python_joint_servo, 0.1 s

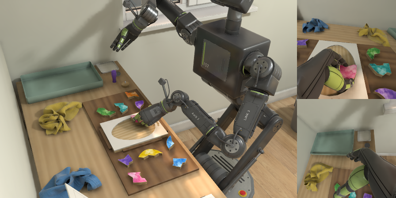R joints -17 114 40 137 -99 95 5, 401 -345 290, 76 10 -65, -22 -89 -41, 96, tips 15 -12 123, 21 106 124, 4 106 125, -13 107 122, -28 104 102. L joints 40 18 -70 116 5 -71 105, 424 -106 43, 12 -67 -73, -99 -16 -1, 22, tips 15 -22 124, 15 -72 125, 6 -45 62, -10 -43 56, -22 -42 51. Torso joints 347. Base. Camera 1010 867 953, -45 -68 -58, -84 55 0
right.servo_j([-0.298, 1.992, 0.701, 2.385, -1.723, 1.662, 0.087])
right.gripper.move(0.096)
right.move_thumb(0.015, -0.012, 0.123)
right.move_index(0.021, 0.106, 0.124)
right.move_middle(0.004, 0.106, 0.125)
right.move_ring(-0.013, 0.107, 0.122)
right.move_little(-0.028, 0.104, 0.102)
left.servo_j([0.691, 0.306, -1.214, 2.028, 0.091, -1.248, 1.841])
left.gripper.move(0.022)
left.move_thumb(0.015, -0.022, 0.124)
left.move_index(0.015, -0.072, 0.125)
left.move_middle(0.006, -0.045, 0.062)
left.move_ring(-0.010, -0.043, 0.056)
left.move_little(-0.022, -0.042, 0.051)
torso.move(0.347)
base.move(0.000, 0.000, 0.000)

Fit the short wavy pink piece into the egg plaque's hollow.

left.servo_j([0.689, 0.304, -1.215, 2.027, 0.088, -1.249, 1.841])
left.gripper.move(0.007)
left.move_thumb(0.016, -0.034, 0.122)
left.move_index(0.016, -0.061, 0.123)
left.move_little(-0.021, -0.041, 0.052)
